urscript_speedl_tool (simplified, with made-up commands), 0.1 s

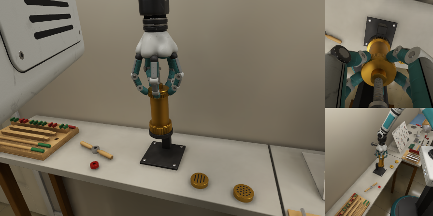R -19 196 546, 0 100 0, 49 0 -87, 53, tips 0 -35 146, 32 -11 146, 20 28 146, -21 28 146, -33 -11 146. Base. Camera 433, -2 42 91, 100 5 0

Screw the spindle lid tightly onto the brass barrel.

speedl(in_tool([0.000, 0.000, 0.000, 0.00, 0.01, 1.99]), a=5)
rq_move(194)
set_thumb([0.000, 0.000, 0.000])
set_index([0.000, 0.000, 0.000])
set_middle([0.000, 0.000, 0.000])
set_ring([0.000, 0.000, 0.000])
set_little([0.000, 0.000, 0.000])
set_base([0.000, 0.000, 0.00])
